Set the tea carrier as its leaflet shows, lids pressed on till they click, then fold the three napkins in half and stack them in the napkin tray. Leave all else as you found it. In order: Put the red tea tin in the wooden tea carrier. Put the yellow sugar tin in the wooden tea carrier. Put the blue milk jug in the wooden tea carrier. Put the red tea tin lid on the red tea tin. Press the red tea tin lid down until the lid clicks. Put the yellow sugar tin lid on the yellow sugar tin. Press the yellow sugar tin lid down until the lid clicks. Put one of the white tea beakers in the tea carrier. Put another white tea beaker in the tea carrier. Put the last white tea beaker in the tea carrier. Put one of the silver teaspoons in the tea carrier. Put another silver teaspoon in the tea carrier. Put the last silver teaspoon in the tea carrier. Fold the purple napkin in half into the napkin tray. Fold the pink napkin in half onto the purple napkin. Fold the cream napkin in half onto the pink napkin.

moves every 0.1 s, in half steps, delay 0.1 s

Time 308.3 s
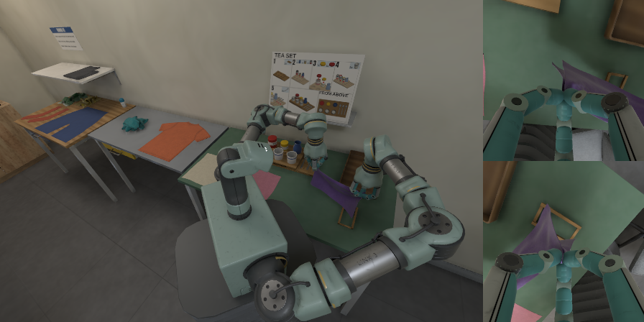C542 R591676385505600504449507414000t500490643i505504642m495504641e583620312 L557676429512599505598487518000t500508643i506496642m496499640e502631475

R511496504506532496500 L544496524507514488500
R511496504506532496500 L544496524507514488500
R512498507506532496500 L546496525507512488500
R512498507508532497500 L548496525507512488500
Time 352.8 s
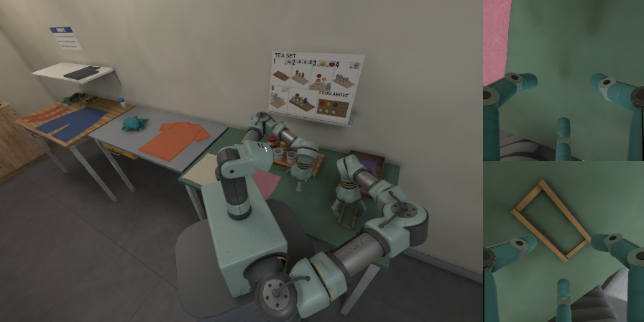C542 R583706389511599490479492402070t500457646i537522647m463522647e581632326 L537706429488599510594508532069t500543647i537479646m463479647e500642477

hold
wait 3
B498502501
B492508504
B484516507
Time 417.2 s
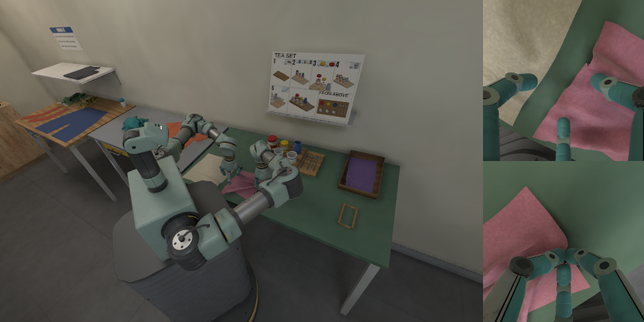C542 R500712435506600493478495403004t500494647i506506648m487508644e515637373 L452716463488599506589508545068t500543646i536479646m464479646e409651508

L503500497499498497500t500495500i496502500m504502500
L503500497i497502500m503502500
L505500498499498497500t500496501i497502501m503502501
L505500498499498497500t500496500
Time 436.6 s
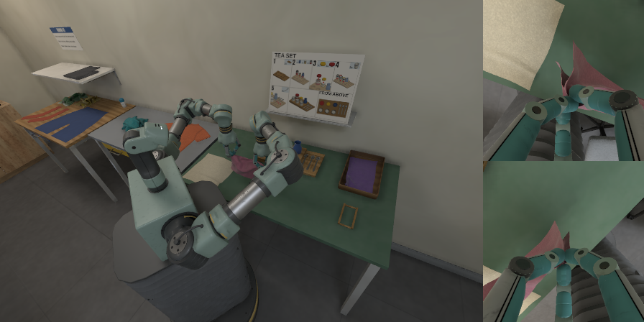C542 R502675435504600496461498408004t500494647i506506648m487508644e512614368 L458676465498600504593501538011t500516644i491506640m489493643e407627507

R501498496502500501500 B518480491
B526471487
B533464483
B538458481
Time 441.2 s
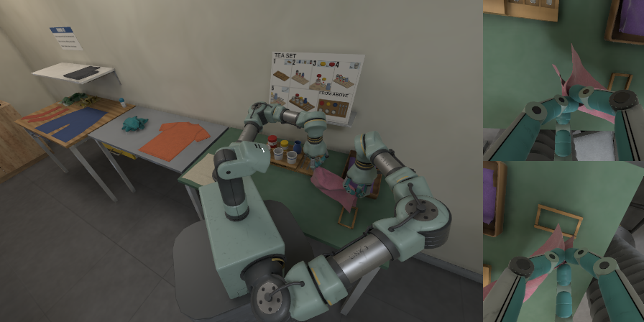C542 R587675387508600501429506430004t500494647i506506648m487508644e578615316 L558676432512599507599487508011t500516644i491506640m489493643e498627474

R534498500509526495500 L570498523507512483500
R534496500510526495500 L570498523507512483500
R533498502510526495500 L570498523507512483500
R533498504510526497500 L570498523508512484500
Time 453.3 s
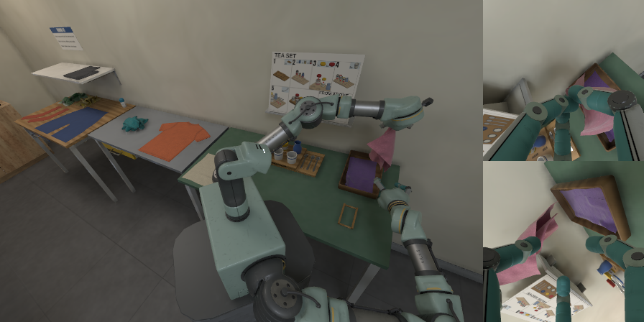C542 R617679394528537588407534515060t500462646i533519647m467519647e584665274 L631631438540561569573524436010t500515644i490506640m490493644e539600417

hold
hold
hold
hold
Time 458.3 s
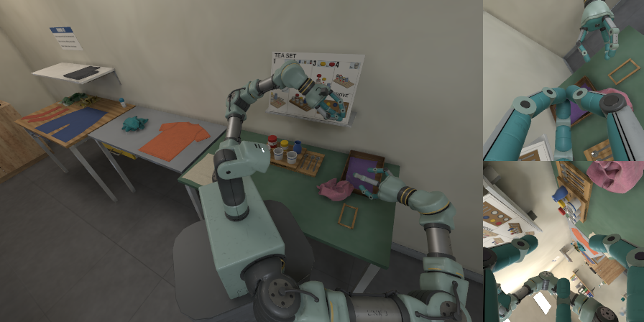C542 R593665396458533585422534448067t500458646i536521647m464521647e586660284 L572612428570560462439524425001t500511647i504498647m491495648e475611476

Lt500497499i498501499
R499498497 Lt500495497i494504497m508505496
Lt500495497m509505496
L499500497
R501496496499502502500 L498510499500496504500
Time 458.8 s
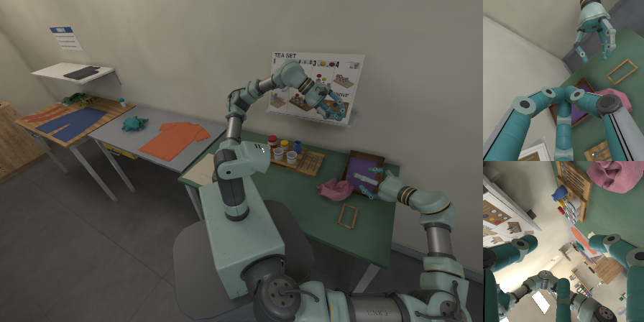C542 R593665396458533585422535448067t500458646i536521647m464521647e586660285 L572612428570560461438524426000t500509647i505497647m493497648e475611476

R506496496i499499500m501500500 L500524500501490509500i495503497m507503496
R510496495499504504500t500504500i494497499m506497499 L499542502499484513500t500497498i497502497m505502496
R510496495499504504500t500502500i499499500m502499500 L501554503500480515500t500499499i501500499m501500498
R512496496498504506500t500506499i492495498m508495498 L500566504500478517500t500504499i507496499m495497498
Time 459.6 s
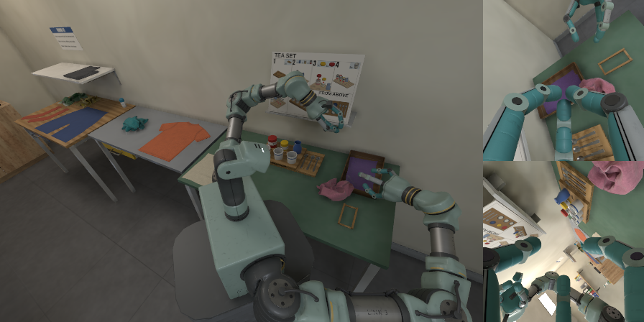C542 R597665396460532586419530451058t500462646i531518646m468518647e586660285 L572629430565571473449515415008t500512646i510494647m489494647e476613476

R519494495497508507500m501499499 L502576505502472522500i503498500m498498500
R521494495497508507500t500505499i494497499m507496498 L502576505500474522500t500504500i503498500m497498500e529496492
R521494495496506509500t500503500i497499500m502499500 L502578505499474523500t500504500i503498500m497498500
R521494495496506509500t500507498i491495498m508495498 L504576506499474523500t500504500i504498500m496498500
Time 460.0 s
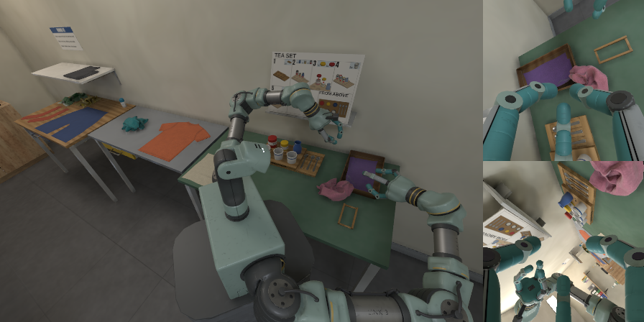C542 R601664395462532587415526454057t500463647i532518646m469518646e587659285 L573643432559579484462509408019t500517646i515491647m485491647e480613476

R521496495496508509500t500499500i501500500m499500500 L504578506499472523500t500504500i503498500m497498500
R521496495496508509500t500500501i501500501m499501501 L504576506500472522500t500504500i503498500m497498500
R521494495499508508500t500499501i501501501m499501501 L502578505502472522500t500504500i503498500m497498500
R521494495499506508500t500504499i494497499m505497499 L502576505502474522500t500504500i504498500m496498500
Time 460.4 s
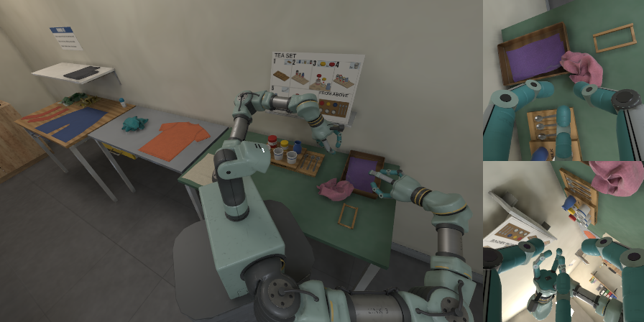C542 R605664395464531588412520457051t500466646i529516646m472516646e587658286 L574657433549587492477504403028t500522647i519489646m481489646e485613475

R521494495497506507500t500501500i499500500m501500500 L503576508500474522500t500504500i504498500m496498500
R519494497497506507500t500505499i495497499m505497499 L503576508500474522500t500503500i504498500m496498500
R517494496497506507500t500499501i501500501m499501501 L503578508500472522500t500504500i504498500m496498500
R515496495498506506500t500500501m498501501 L504578506500474522500i503498500m497498500
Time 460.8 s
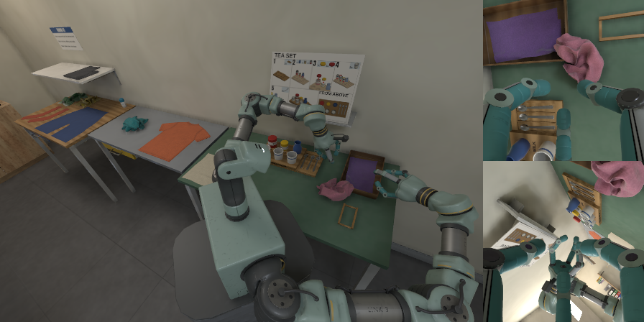C542 R609663395466531589410515460045t500468646i526515646m474515646e587657287 L574671435538593499492503400038t500527647i523487646m477487646e492615473

R513496494498506506500t500500501m498501501 L504576506500474522500t500504500i503498500m497498500
R510496495498504506500t500501500 L504570506500476522500
R508496497499504504500 L502564505501478520500t500503500i502498500m497498500
R508496497499504504500 L502552505500482515500i502499500m498499500
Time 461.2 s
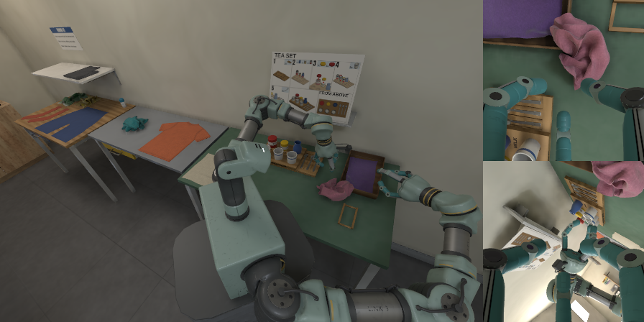C542 R612663394468531589408511463046t500469647i526515647m473516647e587656287 L575685437525597504507502400046t500532647i527485646m473485647e500619471

R506496496 L500540504502484511500t500501500
R503496497499502502500 L499524502
hold
hold
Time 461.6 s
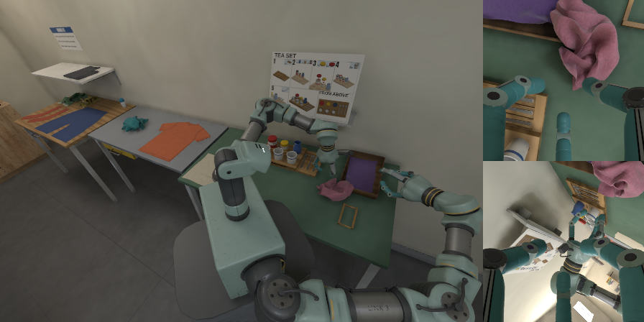C542 R614663394469531590407509464046t500469647i527515647m473516647e587656287 L575693438516598507517504402050t500533647i529484647m471484647e506621469

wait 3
L499496497
R498496495 L500496496
hold
hold
L499496497
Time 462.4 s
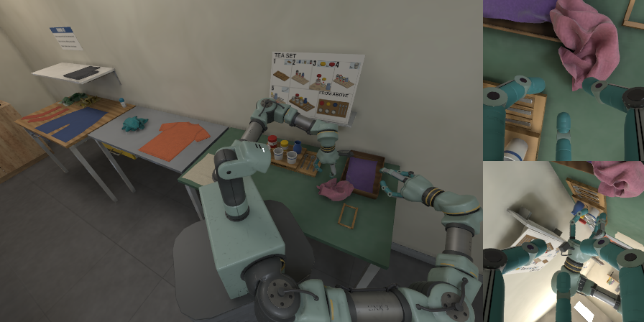C542 R614663394469531590407508464046t500469647i527515647m473516647e587656287 L575693438516598507517504402050t500533647i529484647m471484647e506622469

Le506496496
hold
L500498500
L503508497499500502500t500493498i491505497m509505497
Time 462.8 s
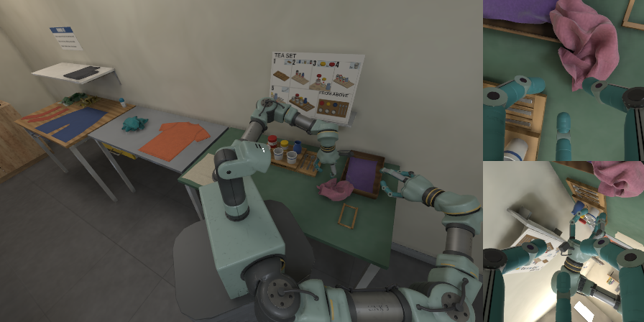C542 R614663394469531590407509464046t500469647i527515647m473516647e587656287 L575693437516598507517504402050t500533647i529484647m471484647e506621469

L510518497497498503500t500497500i497501500m503502500
L513526494t500495499i493504498m507504498
L515528495497498503500t500486495i484509493m516509493
L516528493t500499500i499500500m501500500
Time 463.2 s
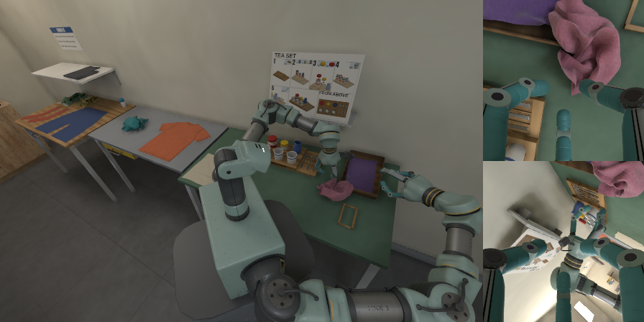C542 R614663394469531590407508464046t500469647i527515647m473516647e587656287 L577697437515599506518503402037t500528646i522487645m478487645e508622468

L513528494499498504500t500493498i492505497m509505497
L510528495t500505503i507496504m493496504
L506526496499500502500t500498500i497502500m503502500
L505524498t500504502i506497503m494496503
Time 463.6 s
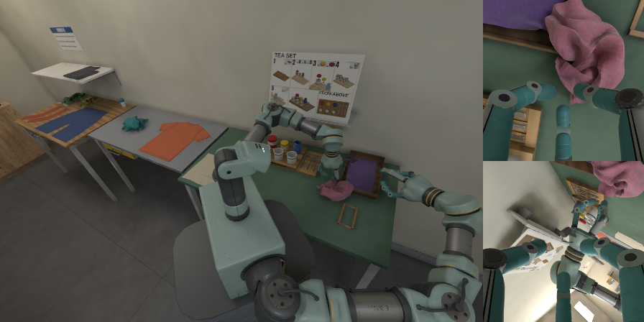C542 R614663394469531590407508464046t500469647i527515647m473516647e587656287 L579702436513599505519502402026t500523645i517490644m483490644e512625467

L503524499i503498502m497498502
L500526500t500502501i504498502m496498502
L501526498t500501501
L501526498t500497500i496502499m504502499
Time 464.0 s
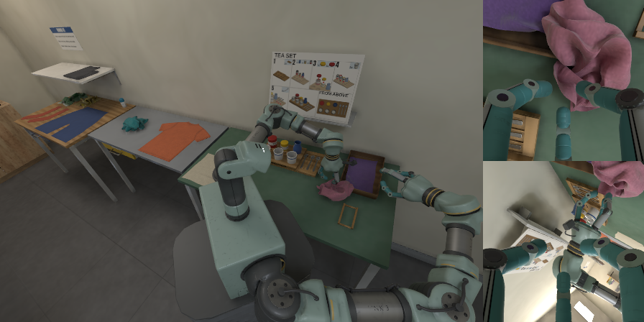C542 R614663394469531590407509464046t500469647i527515647m473516647e587656287 L580707437513599505518502402032t500525646i521488646m480488646e513628467

L503524499t500499500i500500501m499500500
L501522498i501500500m499500500
L501520498
hold
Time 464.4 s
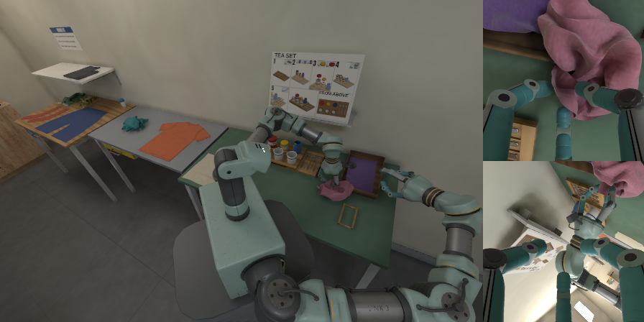C542 R614663394469531590407508464046t500469647i527515647m473516647e587656287 L581711436513599505518502402031t500524646i520489646m480489646e514631466

hold
L498500499
Lt500497500i497501500m503501500
Lt500496500i496502500m504502500
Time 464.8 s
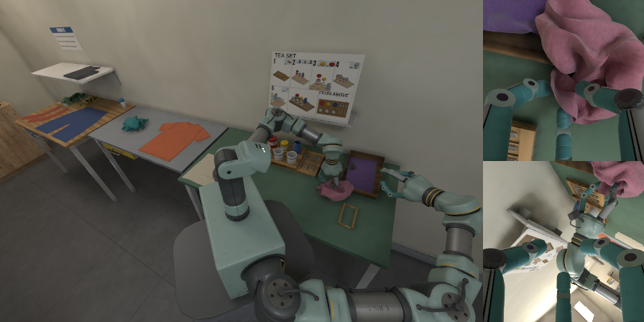C542 R614663394469531590407508464046t500469647i527515647m473516647e587656287 L581713436513599505518502402032t500524646i521488646m479488646e514632466

Lt500496500
Lt500496500i496502500m504502500
Lt500496500i496502500m504502500
Lt500496500i496502500m504502500
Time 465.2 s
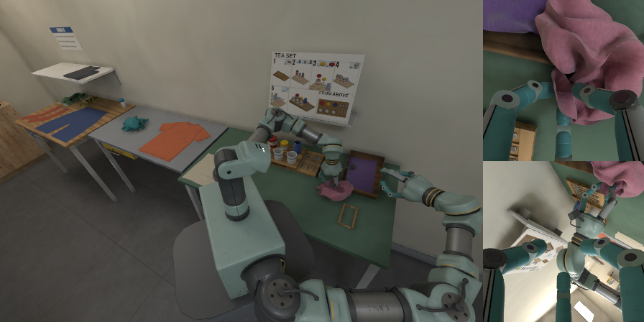C542 R614663394469531590407508464046t500469647i527515647m473516647e587656287 L581713437513599505518502402022t500519646i517491646m484491646e514632466

Lt500496500i496502500m504502500
Lt500496500i496502500m504502500
Lt500496500i496502500m504502500
Lt500496500i496502500m504503500
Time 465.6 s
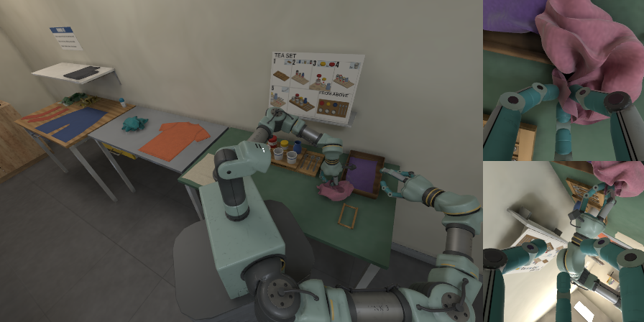C542 R614663394469531590407508464046t500469647i527515647m473516647e587656287 L581713437513599505518502402012t500514646i512493646m488493646e514632466

Lt500496500i496502500m504503500
Lt500496500i496503500m504503500
Lt500496500i496503500m505503500
Lt500495500i495503499m506503499
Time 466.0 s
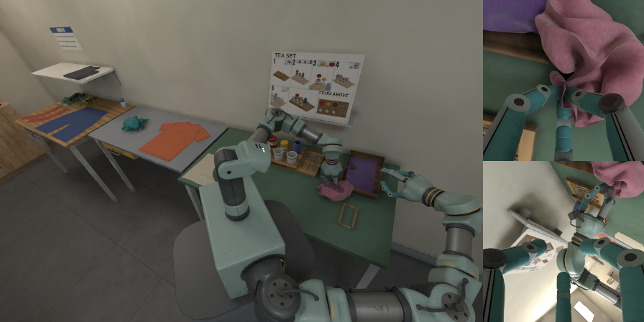C542 R614663394469531590407508464046t500469647i527515647m473516647e587656287 L581713437513599505518502402004t500510647i509495647m491495648e514632466

Lt500494500i494503499m507503499
Lt500493499i493503499m503501498
Lt500496498i495502498m505503497
Lt500483491i480511487m521512487
Lt500473482i468519472m535520472
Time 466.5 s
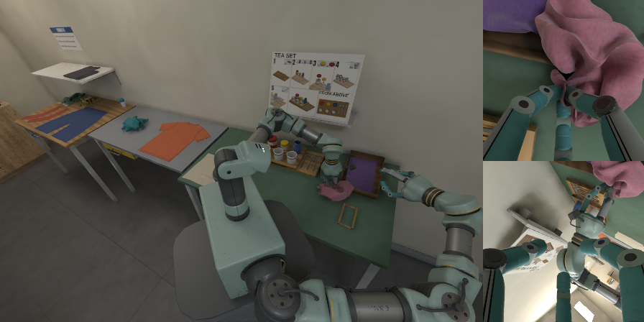C542 R614663394469531590407508464046t500469647i527515647m473516647e587656287 L581713437513599505518502402003t500508649i508495649m491495649e514632466

Lt500465473i460524458m543524457
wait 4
L497488497
L497478497499500497500
L497466497
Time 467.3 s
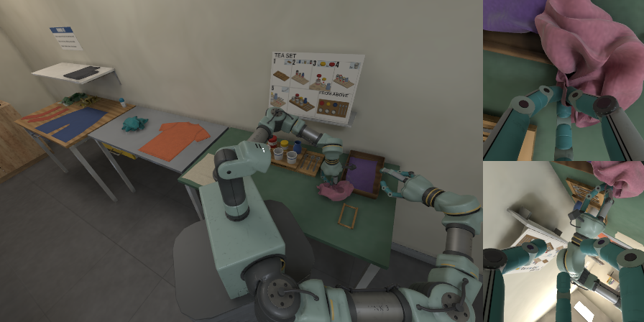C542 R614663394469531590407508464046t500469647i527515647m473516647e587656287 L581713437513599505518502402001t500507648i507495648m491496649e514632466

L497460497498500495500
L495454496498500495500
L495450496498500495500
L495444496498500493500
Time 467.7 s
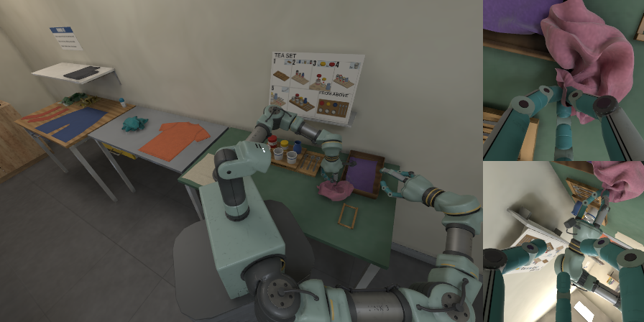C542 R614663394469531590407508464046t500469647i527515647m473516647e587656287 L581707436515599503518501402001t500507648i507495648m491496649e512629467

L495440496498500493500
L493434495497500492500
L493430495497500492500
L491424494497500492500
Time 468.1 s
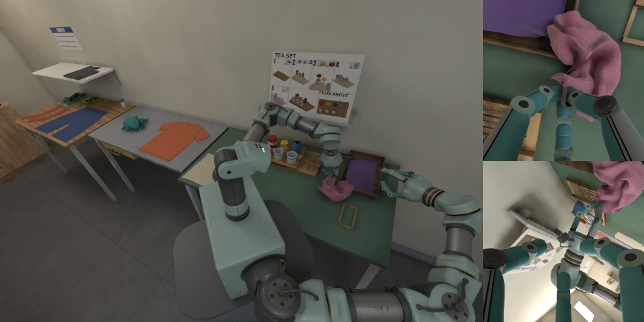C542 R614663394469531590407508464046t500469647i527515647m473516647e587656287 L580697436519598502519499402001t500507648i507495648m491496649e508625469

L492422493497500492500
L490420492497500492500
L489418489495500491500
L485416488495500491500
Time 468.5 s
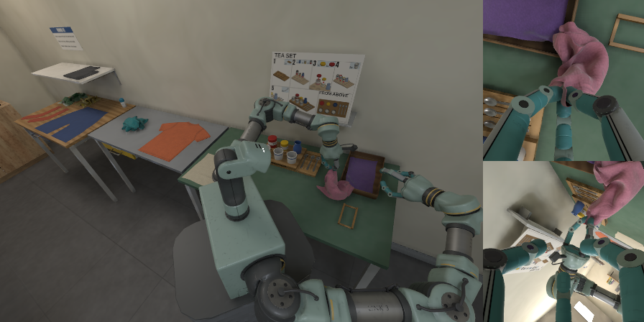C542 R614663394469531590407508464046t500469647i527515647m473516647e587656287 L579684435524597500518496402001t500507648i507495648m491496649e504620470

L485416488495500490500
L484414485497500490500e477464498
L484416485497500490500e478464496
L484414485497498492500
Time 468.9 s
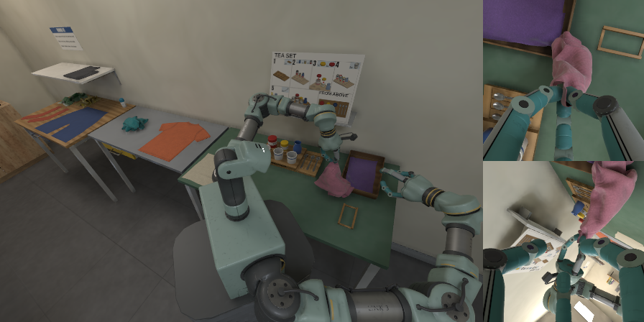C542 R614663394469531590407508464046t500469647i527515647m473516647e587656287 L577670433529596497518492402001t500507648i507495648m491496649e499614470

R499498497 L484416485495498491500
L484414487495500491500
L482416486495500490500
L482418486495500490500
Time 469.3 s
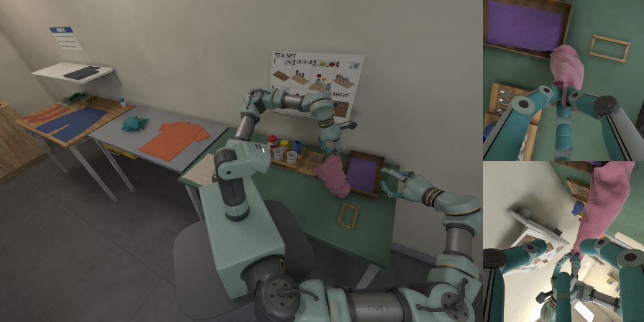C542 R614663394469531590407508464046t500469647i527515647m473516647e587656287 L575656431534594495518488402001t500507648i507495648m491496649e495609470

L481422484495500490500
L482428485495500491500
L484432485495500491500
L484436487495500491500
